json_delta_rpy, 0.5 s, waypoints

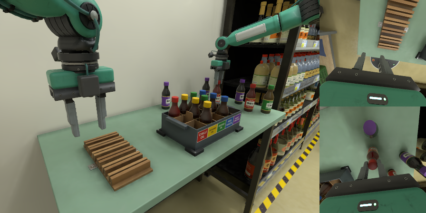R 634 -431 144, 0 0 -100, 0 -100 0, 27. L 367 340 182, 0 0 -100, 8 -100 0, 44. Base. Camera 7 407 353, 77 -53 -35, -56 -83 2

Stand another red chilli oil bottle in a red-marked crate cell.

{"right": {"position": {"x": -4.2, "y": 10.5, "z": 16.2}, "rotation": {"roll": 0.5, "pitch": 0.1, "yaw": 0.0}, "grip": 0.15}, "left": {"position": {"x": 0.2, "y": -0.1, "z": -0.1}, "rotation": {"roll": 0.2, "pitch": -0.2, "yaw": 0.1}}, "base": {"forward": 0.2, "left": -0.3, "turn_left": 0.0}}
